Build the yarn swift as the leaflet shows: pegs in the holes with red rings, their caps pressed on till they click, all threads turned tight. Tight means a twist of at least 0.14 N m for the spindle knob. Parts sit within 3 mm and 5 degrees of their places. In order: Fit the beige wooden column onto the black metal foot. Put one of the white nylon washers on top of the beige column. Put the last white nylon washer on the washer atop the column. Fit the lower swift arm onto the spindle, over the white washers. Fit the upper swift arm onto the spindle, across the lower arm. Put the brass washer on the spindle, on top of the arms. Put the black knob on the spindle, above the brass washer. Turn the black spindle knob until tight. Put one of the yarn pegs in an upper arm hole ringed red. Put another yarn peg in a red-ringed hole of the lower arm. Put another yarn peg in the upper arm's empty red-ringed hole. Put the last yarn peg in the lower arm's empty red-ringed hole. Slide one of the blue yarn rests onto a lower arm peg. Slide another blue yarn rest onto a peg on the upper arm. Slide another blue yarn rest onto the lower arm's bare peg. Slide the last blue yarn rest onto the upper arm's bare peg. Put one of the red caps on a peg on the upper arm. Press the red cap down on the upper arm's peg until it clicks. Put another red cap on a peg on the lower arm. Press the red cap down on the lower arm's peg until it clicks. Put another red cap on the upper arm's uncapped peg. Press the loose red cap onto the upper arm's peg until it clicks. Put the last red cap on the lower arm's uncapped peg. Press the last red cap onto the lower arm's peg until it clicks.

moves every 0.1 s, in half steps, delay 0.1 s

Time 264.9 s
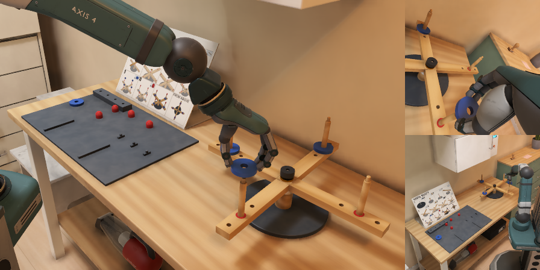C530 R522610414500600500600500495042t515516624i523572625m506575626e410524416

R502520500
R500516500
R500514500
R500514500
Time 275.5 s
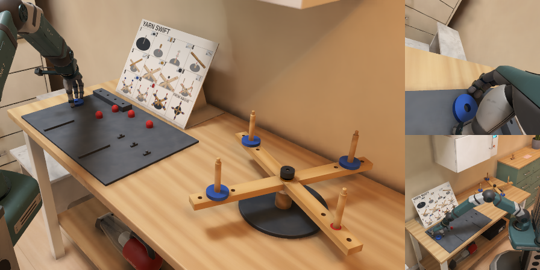C530 R386658590500600500504500600062t515508625i523585625m506585625e386556487

hold
Rt500503500i500495500m500495500
hold
Rt500503500m500495500
Rt500504500i500495500m500495500
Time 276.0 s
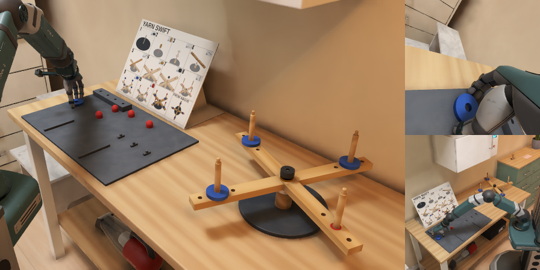C530 R386659590500600500503500600056t515510625i523581625m506581625e386557487

Ri500495500m500495500
Rt500504500i500495500m500495500
Rt500504500i500495500m500495500
Rt500504500i500495500m500495500
Rt500505500i500495500m500494500
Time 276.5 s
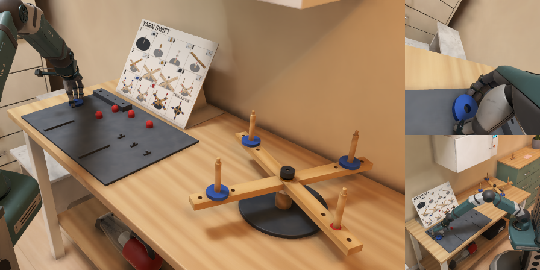C530 R386659590500600500503500600048t515513625i523575625m506576626e386557487

Rt500502500i500499500m500499500
Rt500506499i500498499m500498499
Rt500508499m500497499
R502498498t500509499i500496499m500496499
R508484494500502500500t500508499m500495499
